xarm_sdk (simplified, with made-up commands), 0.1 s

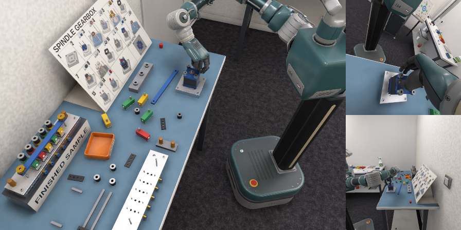R 453 -153 106, -1 1 -100, -64 77 2, 20, tips 15 29 125, 24 64 125, 6 65 125, -10 40 66, -22 39 59. Base. Camera 713 699 915, -11 -60 -79, -99 17 0
arm.set_servo_cartesian([452.6, -152.6, 105.7, 179.0, 0.1, -140.3])
arm.set_gripper_position(181)
arm.move_thumb(15.4, 29.0, 124.7)
arm.move_index(24.1, 64.4, 125.1)
arm.move_middle(6.2, 64.5, 125.3)
arm.move_ring(-10.1, 40.4, 65.9)
arm.move_little(-21.7, 39.5, 59.3)
base.move(0.0, 0.0, 0.0)

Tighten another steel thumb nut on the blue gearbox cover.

arm.set_servo_cartesian([453.0, -152.3, 105.1, 178.9, 0.1, -120.3])
arm.move_thumb(15.2, 29.1, 124.7)
arm.move_index(24.1, 64.3, 125.1)
arm.move_middle(6.2, 64.8, 124.6)
arm.move_ring(-10.1, 40.4, 65.3)
arm.move_little(-20.8, 39.5, 59.3)
base.move(-0.1, 0.0, 0.0)
